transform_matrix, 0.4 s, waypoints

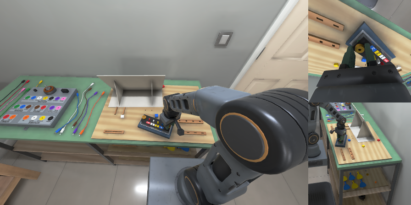R 334 100 96, -1 0 -100, -56 83 0, 28. Base. Head 2 50. Camera 17 169 661, 64 2 -77, 4 -100 0
matrix: -0.829 -0.559 -0.005 0.334 -0.559 0.829 -0.001 0.100 0.005 0.002 -1.000 0.096; gripper: 0.028
base: 0.000 0.000 0.000
head: 0.038 0.875

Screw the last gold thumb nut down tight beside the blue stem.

matrix: 0.005 -1.000 -0.006 0.334 -1.000 -0.005 0.003 0.101 -0.003 0.006 -1.000 0.097
head: 0.035 0.868
